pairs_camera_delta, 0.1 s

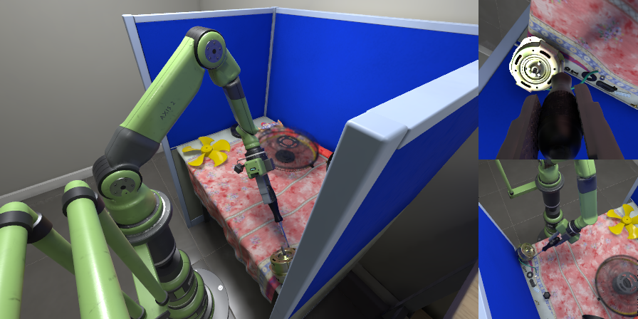R 94 131 622, 29 96 -4, 39 -8 92, 31. Camera 645, 0 -76 -65

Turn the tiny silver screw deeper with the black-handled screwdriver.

position x=+1 y=+0 z=+2 rotation rx=+10.5 ry=+26.8 rz=-1.4 grip=-31
